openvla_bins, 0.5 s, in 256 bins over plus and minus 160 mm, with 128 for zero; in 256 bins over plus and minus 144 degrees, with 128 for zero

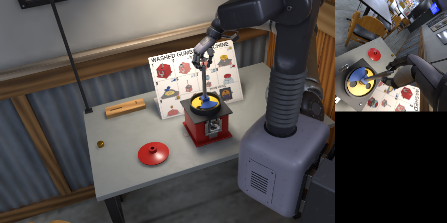R 143 -177 1220, 12 78 62, -94 29 -19, 21, tips 13 23 104, 20 56 106, 5 56 105, -9 34 56. Base. Camera 1715, -11 -78 -61

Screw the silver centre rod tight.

127 128 129 124 101 106 67 128 128 128 128 128 128 128 128 128 128 128 128 128 128 128
